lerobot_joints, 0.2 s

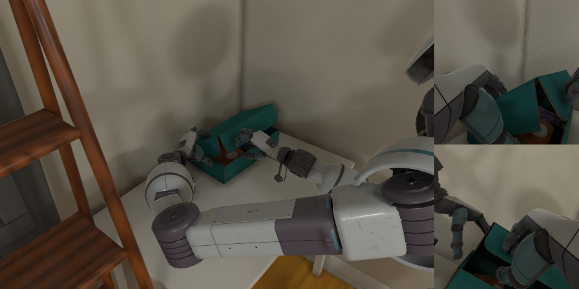R joints 18 12 -15 119 -32 -29 40, 710 -134 155, 81 2 -59, 59 1 81, 34, tips 22 31 153, 30 85 154, 6 85 154. L joints 86 30 -88 69 -12 26 115, 834 -68 132, -9 -76 -65, -72 50 -49, 109, tips 21 6 153, 30 -122 155, 5 -124 154. Torso joints 497. Base. Camera 7 776 999, 55 -60 -58, -74 -67 -1
{"right_j1.pos": 18.2, "right_j2.pos": 11.9, "right_j3.pos": -15.2, "right_j4.pos": 118.9, "right_j5.pos": -32.0, "right_j6.pos": -28.9, "right_j7.pos": 39.7, "right_grip.pos": 28, "right_thumb_x.pos": 21.7, "right_thumb_y.pos": 30.8, "right_thumb_z.pos": 153.3, "right_index_x.pos": 30.1, "right_index_y.pos": 85.4, "right_index_z.pos": 154.2, "right_middle_x.pos": 5.7, "right_middle_y.pos": 84.6, "right_middle_z.pos": 154.1, "left_j1.pos": 86.0, "left_j2.pos": 29.7, "left_j3.pos": -87.7, "left_j4.pos": 69.0, "left_j5.pos": -12.0, "left_j6.pos": 26.1, "left_j7.pos": 115.2, "left_grip.pos": 91, "left_thumb_x.pos": 21.2, "left_thumb_y.pos": 6.4, "left_thumb_z.pos": 153.5, "left_index_x.pos": 29.7, "left_index_y.pos": -122.0, "left_index_z.pos": 154.5, "left_middle_x.pos": 5.2, "left_middle_y.pos": -123.7, "left_middle_z.pos": 154.2, "t1.pos": 496.7, "forward.pos": 0.0, "left.pos": 0.0, "turn_left.pos": 0.0}

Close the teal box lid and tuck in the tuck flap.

{"right_j1.pos": 18.3, "right_j2.pos": 12.3, "right_j3.pos": -15.2, "right_j4.pos": 117.8, "right_j5.pos": -31.4, "right_j6.pos": -28.2, "right_j7.pos": 39.9, "right_grip.pos": 30, "right_thumb_x.pos": 21.2, "right_thumb_y.pos": 30.1, "right_thumb_z.pos": 153.2, "right_index_x.pos": 30.0, "right_index_y.pos": 85.0, "right_index_z.pos": 154.7, "right_middle_x.pos": 5.8, "right_middle_y.pos": 87.5, "right_middle_z.pos": 155.2, "left_j1.pos": 85.7, "left_j2.pos": 29.7, "left_j3.pos": -87.6, "left_j4.pos": 69.1, "left_j5.pos": -12.0, "left_j6.pos": 26.0, "left_j7.pos": 114.9, "left_grip.pos": 90, "left_thumb_x.pos": 21.2, "left_thumb_y.pos": 6.7, "left_thumb_z.pos": 153.5, "left_index_x.pos": 29.7, "left_index_y.pos": -121.8, "left_index_z.pos": 154.7, "left_middle_x.pos": 5.0, "left_middle_y.pos": -120.7, "left_middle_z.pos": 154.3, "t1.pos": 496.5, "forward.pos": 0.0, "left.pos": 0.0, "turn_left.pos": 0.0}
